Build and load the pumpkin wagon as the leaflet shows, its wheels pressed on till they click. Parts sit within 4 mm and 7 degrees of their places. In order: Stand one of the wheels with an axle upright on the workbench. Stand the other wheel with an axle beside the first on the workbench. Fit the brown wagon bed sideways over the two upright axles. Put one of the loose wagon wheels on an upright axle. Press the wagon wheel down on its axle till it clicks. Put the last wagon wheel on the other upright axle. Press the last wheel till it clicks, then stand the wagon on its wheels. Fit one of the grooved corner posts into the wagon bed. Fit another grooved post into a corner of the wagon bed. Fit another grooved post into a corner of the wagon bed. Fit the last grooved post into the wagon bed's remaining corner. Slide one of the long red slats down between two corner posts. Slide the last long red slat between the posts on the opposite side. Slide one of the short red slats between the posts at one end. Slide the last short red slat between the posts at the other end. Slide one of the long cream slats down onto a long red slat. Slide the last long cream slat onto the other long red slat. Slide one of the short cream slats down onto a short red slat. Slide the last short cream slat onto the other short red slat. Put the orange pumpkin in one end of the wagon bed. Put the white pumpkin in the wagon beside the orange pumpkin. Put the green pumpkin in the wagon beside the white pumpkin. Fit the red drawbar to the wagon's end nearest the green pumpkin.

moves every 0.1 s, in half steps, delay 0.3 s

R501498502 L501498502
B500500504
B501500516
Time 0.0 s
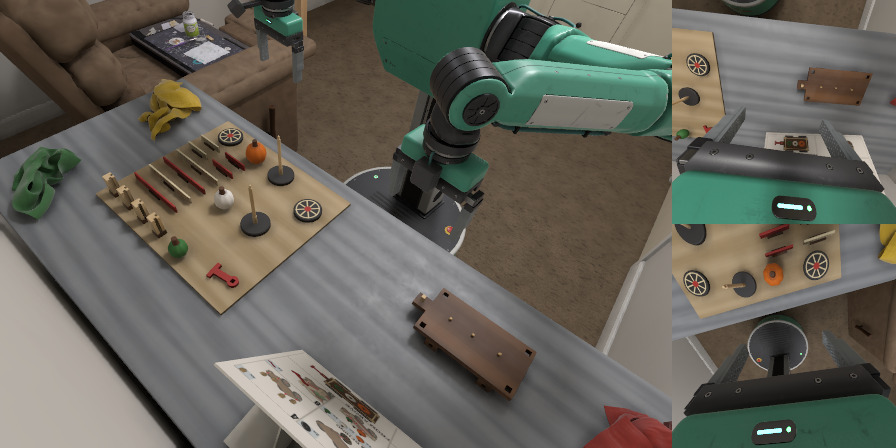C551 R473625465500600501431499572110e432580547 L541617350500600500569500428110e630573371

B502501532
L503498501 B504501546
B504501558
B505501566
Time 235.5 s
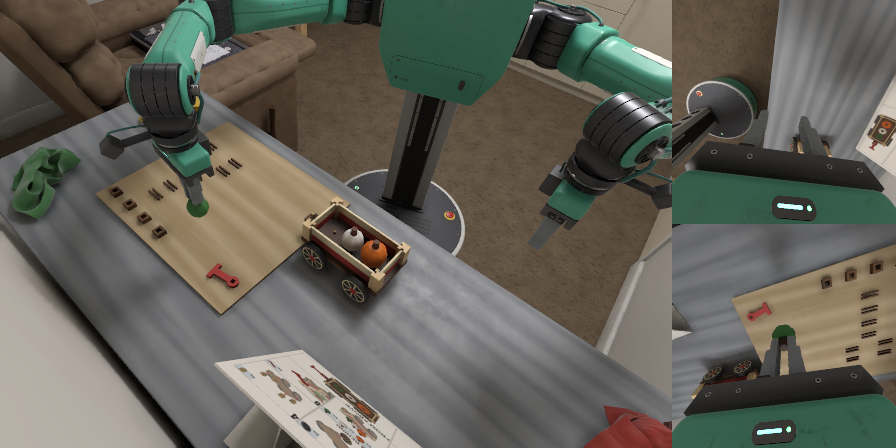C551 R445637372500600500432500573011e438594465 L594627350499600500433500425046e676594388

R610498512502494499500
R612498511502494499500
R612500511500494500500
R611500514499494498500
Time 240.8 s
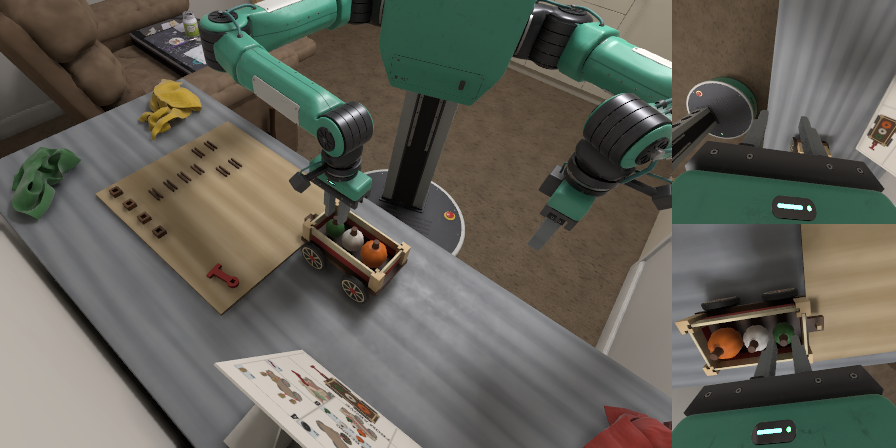C551 R506650377499600501425499566032e449599451 L594627349499600500433500425046e676594388

R417498471500560500500
R417498471500560500500
R418498472498560501500
R418498472498560501500
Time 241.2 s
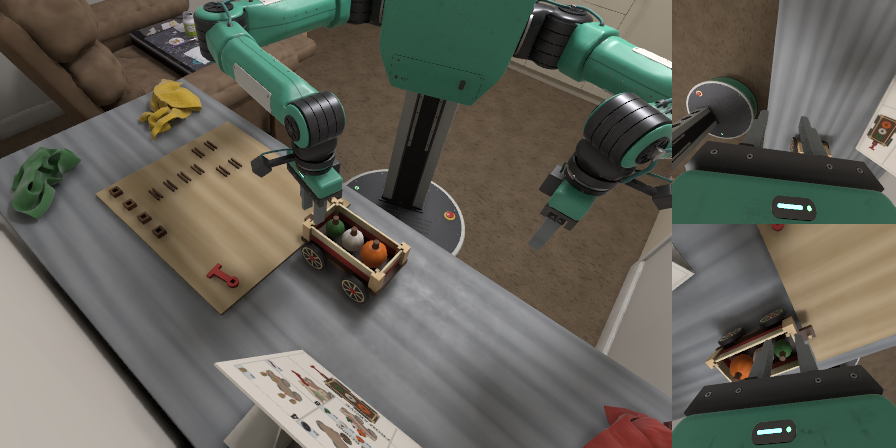C551 R493646373500600500450500586032e447598453 L594627349499600500433500425046e676594388

R417498471498560501500
R417500471500560500500
R418508470500560500500
R422520472498558501500
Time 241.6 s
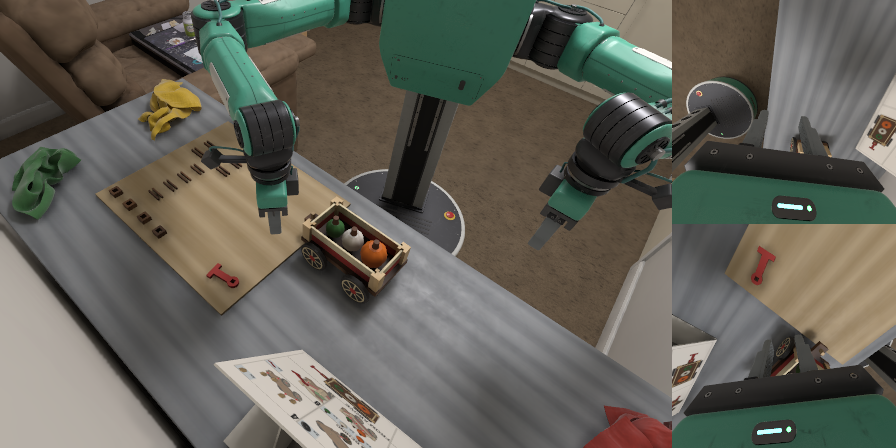C551 R473646365500600500497500600032e446598454 L594627350499600500433500425046e676594388

R432544475498550501500
R445570481498540501500
R467590490498522501500
R489592498
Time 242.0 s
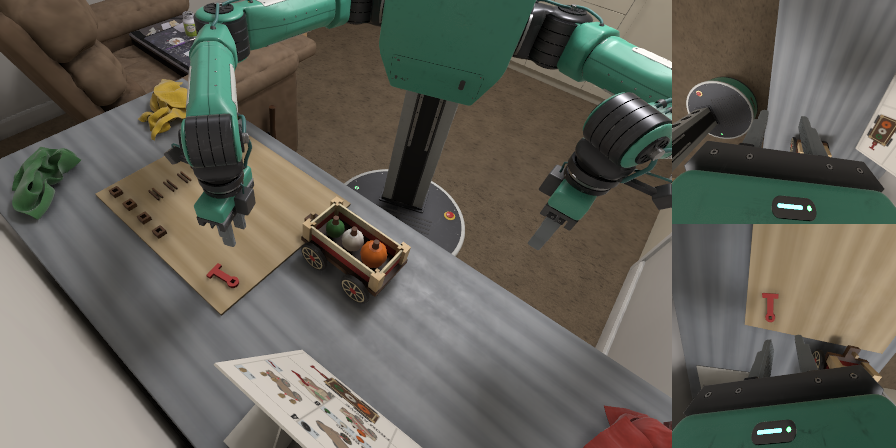C551 R456649359500600500540500592032e448600451 L594627349499600500433500425046e676593388

R501576502
R504552502500500500500
R502526503
hold
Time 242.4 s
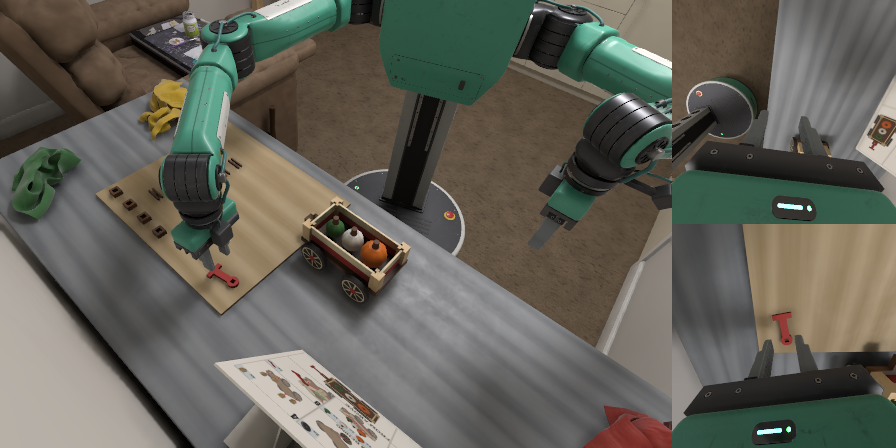C551 R450666357500600500552500585032e450607450 L594627349499600500433500425046e676594388

hold
hold
R501498502
hold
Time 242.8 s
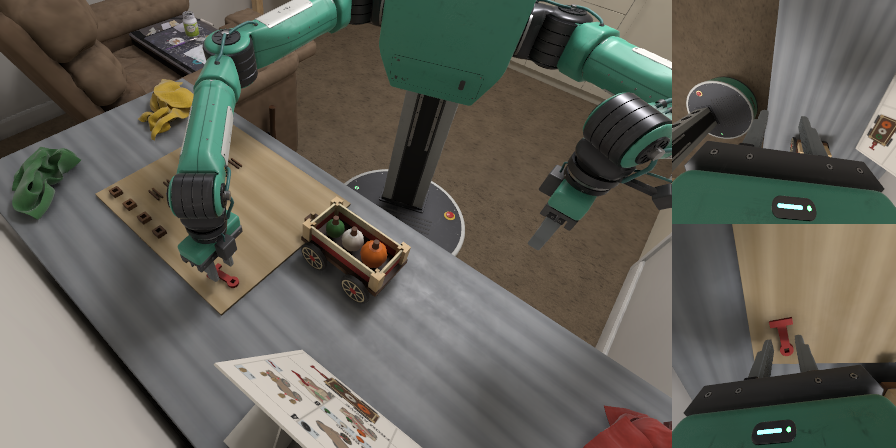C551 R450673357500600500552500585032e450610450 L594627350499600500433500425046e676593388

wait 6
R502498503
hold
hold
hold
hold
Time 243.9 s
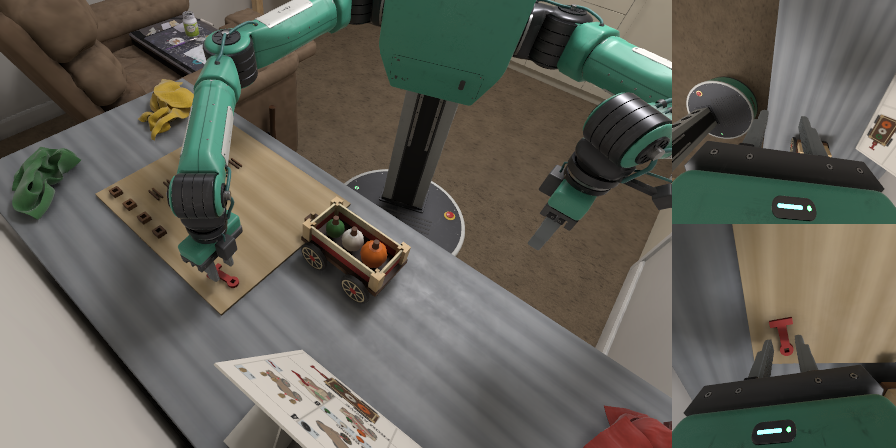C551 R451673357500600500552500585032e450610450 L594627350499600500433500425046e676594388

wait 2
R499520503
R498540501500498500468
R498532501
R501508502
R502500503
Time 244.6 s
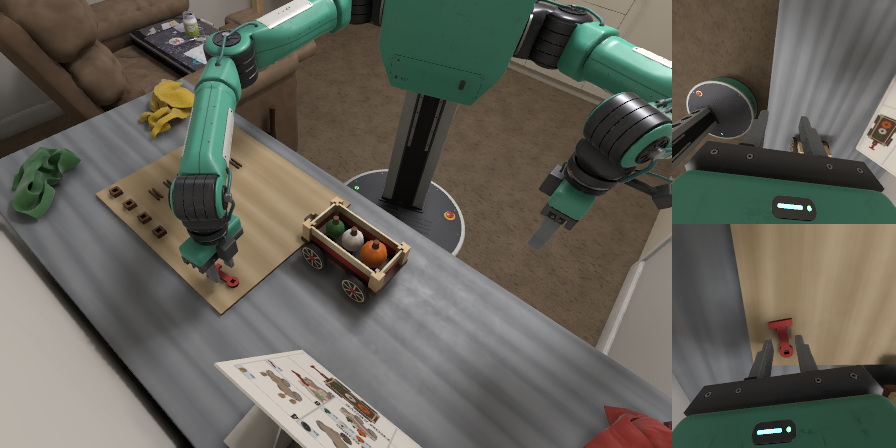C551 R451677357500600501552500586022e451612450 L594627350499600500433500425046e676594388

hold
hold
R501472502
R501440502
R499408503
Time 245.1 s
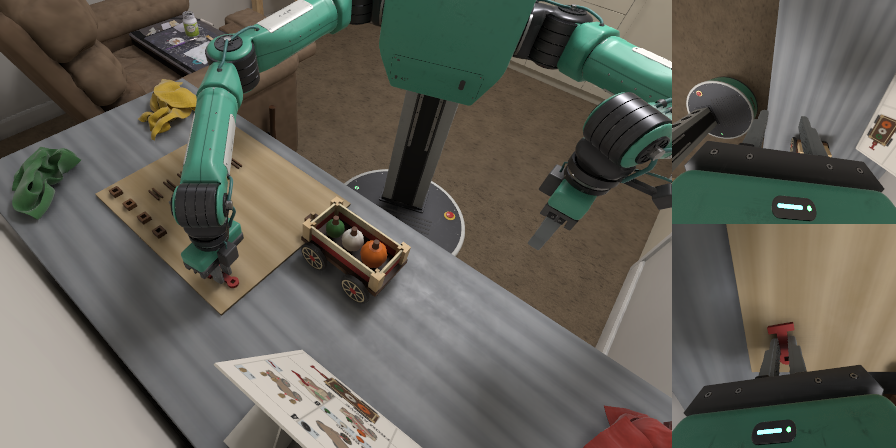C551 R450678357500600500551500586013e451613450 L594627350499600500433500425046e676594388

R502394506
R508388509
R519396519500502500500
R542426539500506500500
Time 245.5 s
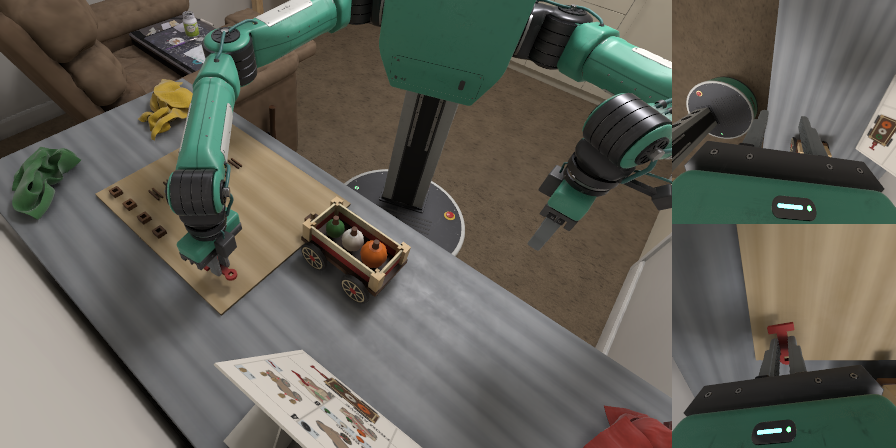C551 R450665357500600500551500586013e450605450 L594627349499600500433500425046e676593388

R565460563500510500500e464480540
R578484576502510499500
R583494577502510499500
R585498576502510499500
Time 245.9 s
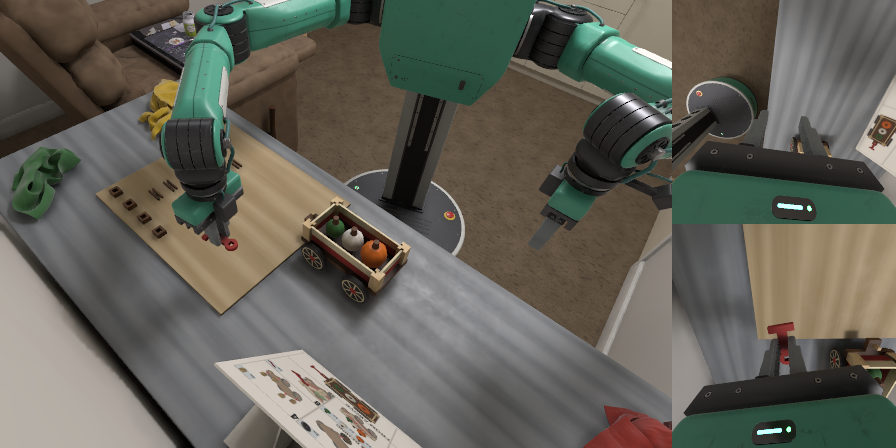C551 R457647362499600500554501584013e444597456 L594627349499600500433500425046e676594388

R585502576502512499500
R583504577502512499500
R579510575502510499500
R564536559502508499500
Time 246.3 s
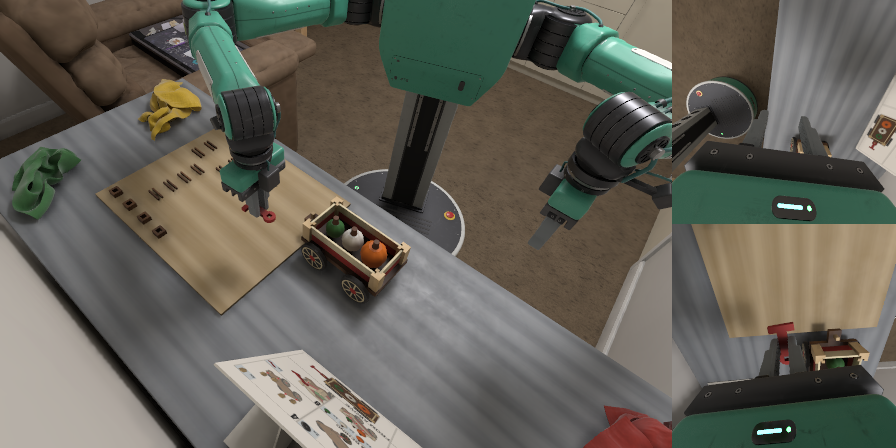C551 R474646378499600500560501580013e438597464 L594627350499600500433500425046e676594388

R545564540502506499500
R523570521
R508554509
R502528503
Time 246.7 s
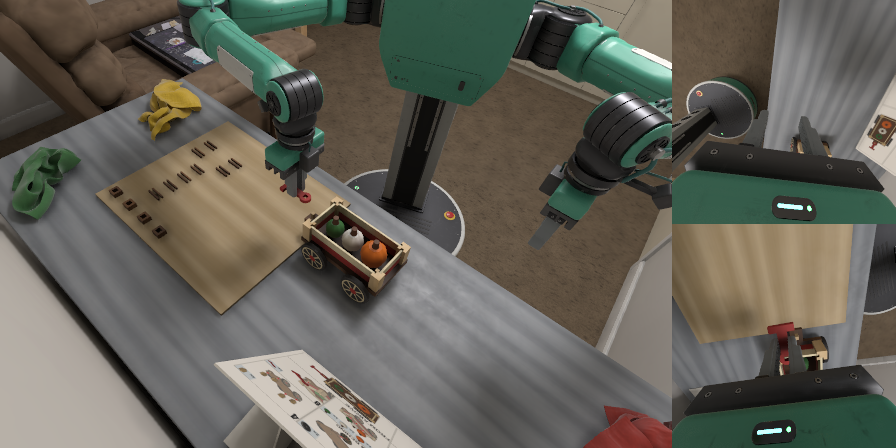C551 R489651391499600500566501576013e436601467 L595627350499600500433499425046e676594388

hold
hold
hold
hold
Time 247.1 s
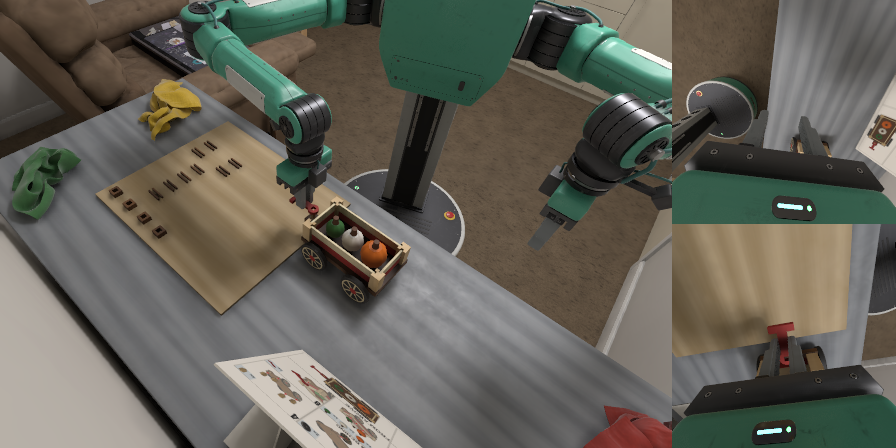C551 R491660392499600501566500575013e436604467 L594627349499600500433500425046e676594388

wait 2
R499508503
R499514503499500498500
R499514503
R499508503
hold
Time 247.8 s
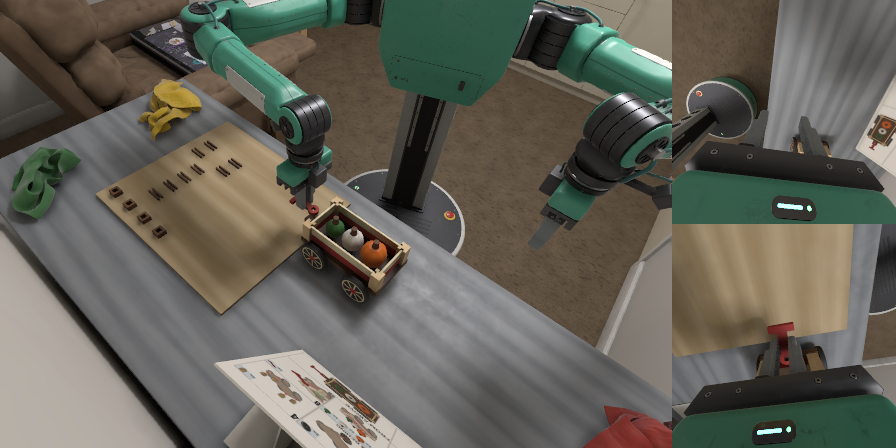C551 R491661392499600500566500575013e436605467 L594627350499600500433500425046e676594388

R501500502
hold
hold
R499508503
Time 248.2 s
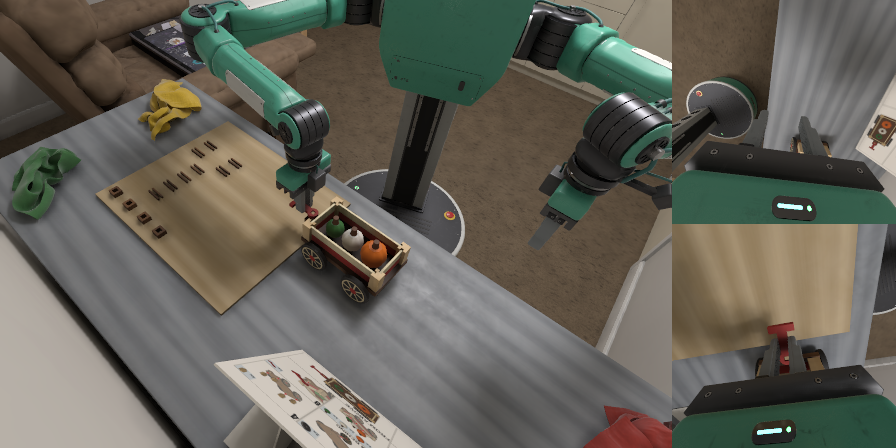C551 R491663393500600500566500575013e435606467 L594627350499600500433500425046e676594388

R499518503
R499516503
hold
hold
R501500502500500500510
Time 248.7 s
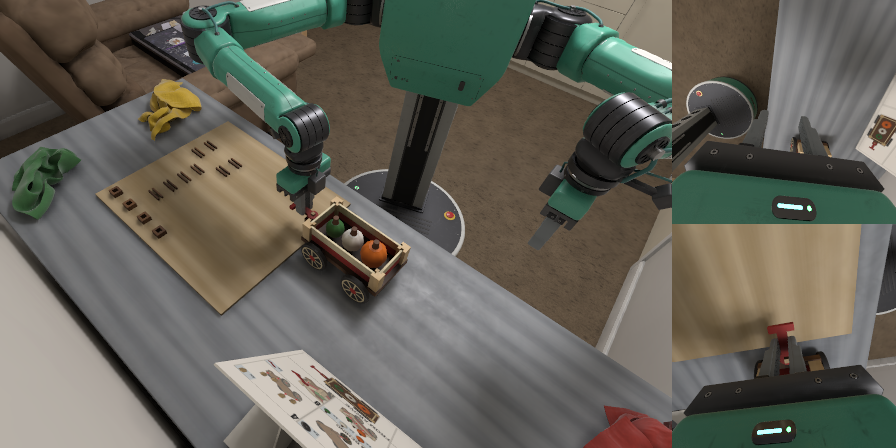C551 R491666393500600500566500575013e435607467 L594627350499600500433500425046e676594388

hold
hold
hold
hold
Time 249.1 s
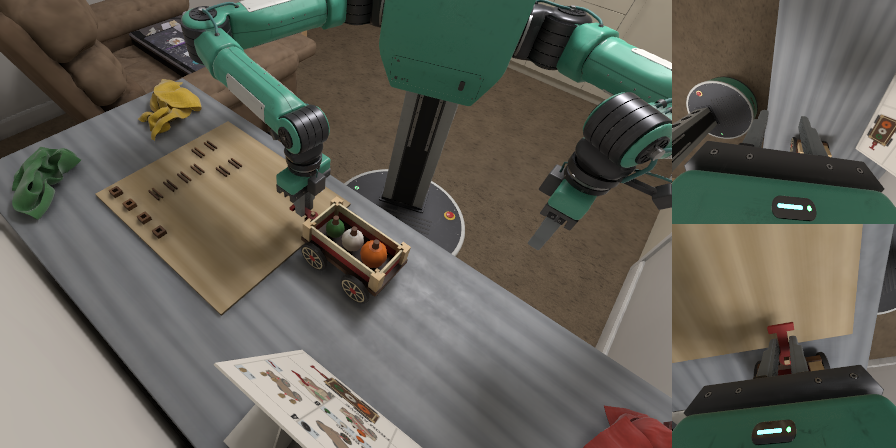C551 R491666393500600500566500575023e435607467 L594627350499600500433500425046e676594388

hold
R499472503e501480497
R499444503e501466497
R497416502e500462500
R488404503500500500540
R462410503500500500540
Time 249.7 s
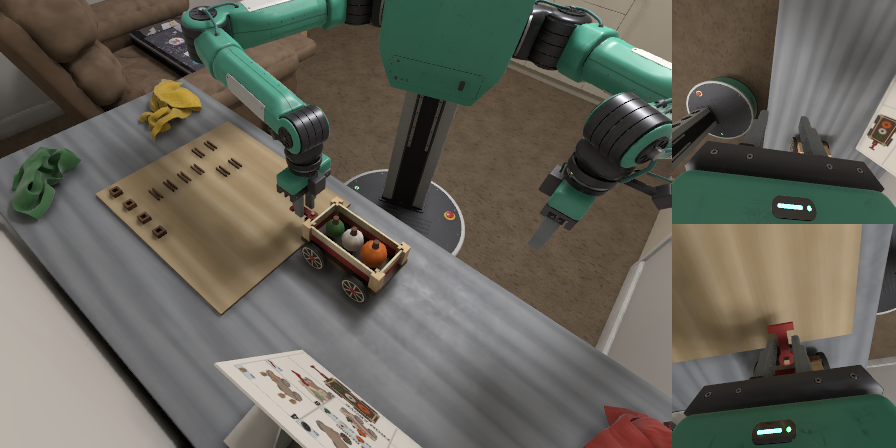C551 R491665393500600500566500575023e435606467 L594627349499600500433500425046e676594388

R436424504500500500540
R418438506500500500527
R412446507
R412448504
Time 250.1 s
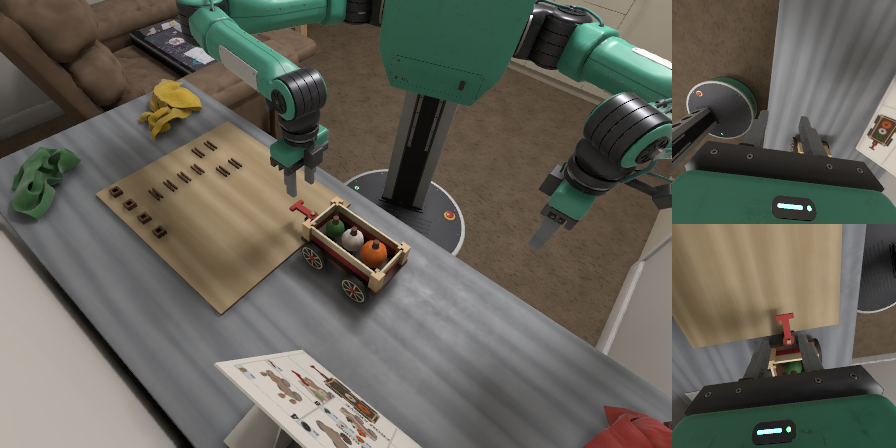C551 R485645393500600500566500575063e433596471 L595627350499600500433500425046e676594388

R417452504
R434462505
R456474505
R478486502
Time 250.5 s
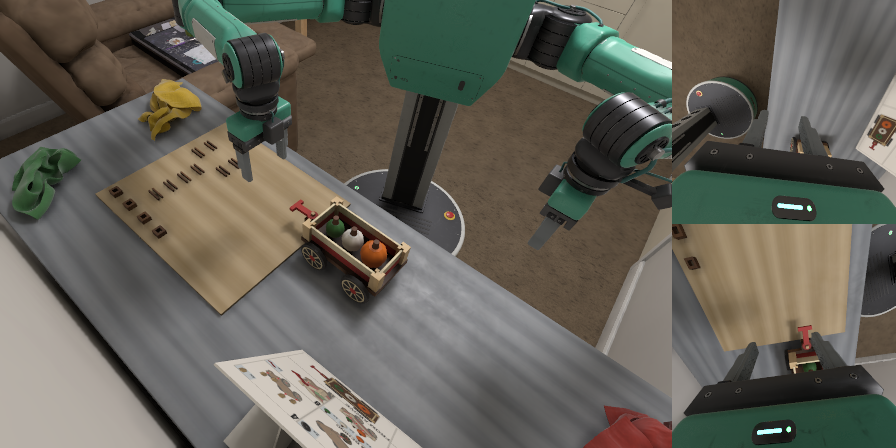C551 R467633394501600500566500575079e429593478 L594627350499600500433500425046e676594388

hold
hold
hold
hold
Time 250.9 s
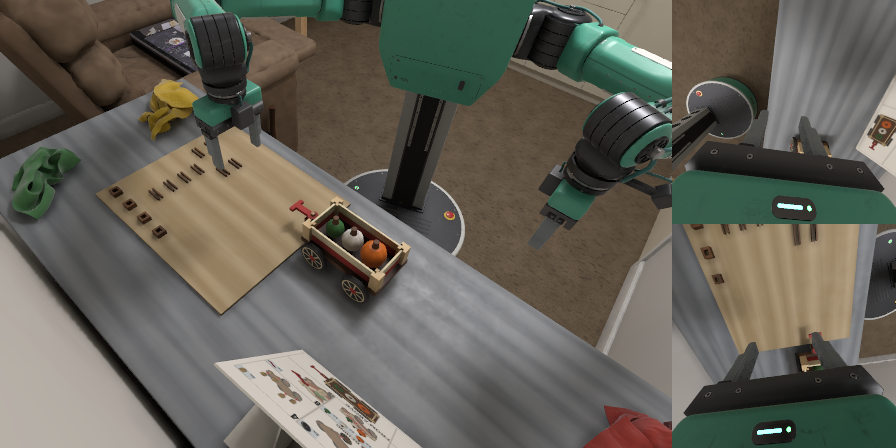C551 R458629394500600500566500575079e429592480 L594627350499600500433500425046e676594388

hold
hold
hold
hold
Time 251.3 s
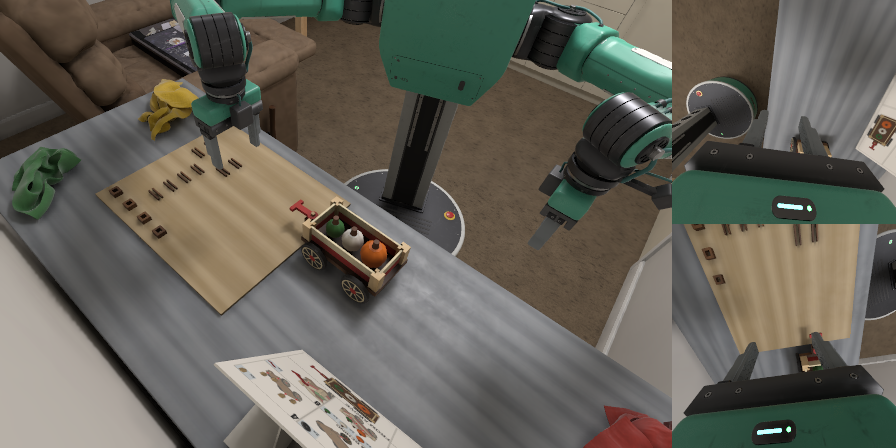C551 R458629394500600500566500575079e429592480 L594627350499600500433500425046e676594388

hold
hold
hold
hold
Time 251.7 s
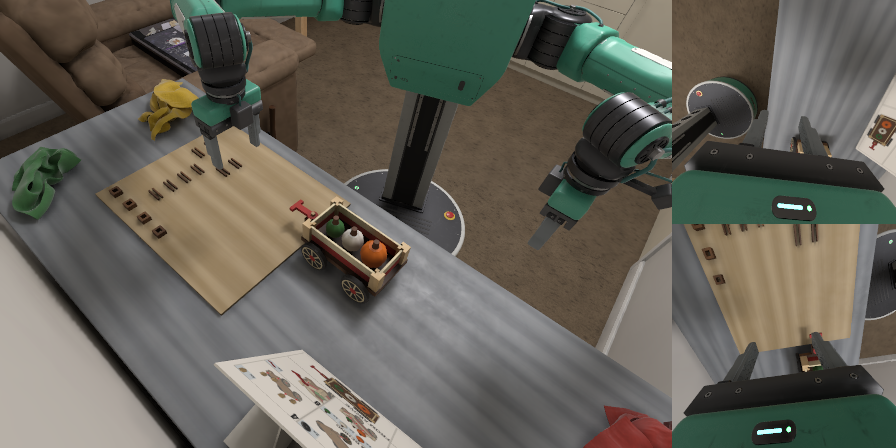C551 R458629394500600500566500575079e429592480 L594627350499600500433500425046e676594388

done
